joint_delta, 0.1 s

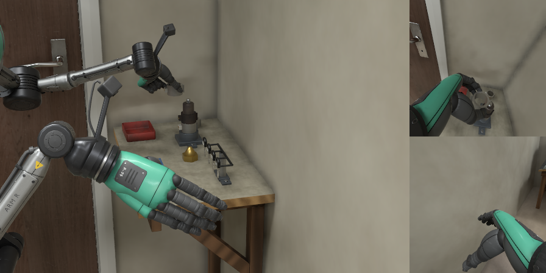R joints 7 23 4 141 11 -82 89, 493 -243 248, 65 50 -57, 58 -81 -5, 96, tips 15 -12 123, 21 106 124, 4 106 125, -13 107 122, -28 104 102. L joints 20 50 -7 106 -5 -104 137, 498 540 176, 62 37 -69, 52 -85 1, 36, tips 15 -21 124, 24 -71 125, 6 -71 125, -10 -41 58, -21 -40 52. Torso joints 270. Base. Camera 432 -1109 692, 9 92 -37, 100 -9 0

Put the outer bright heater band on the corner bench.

R500500499499499501500500 L418490506530481514552485t502479495i498511497m499510497r500499498l500500500 B500500500
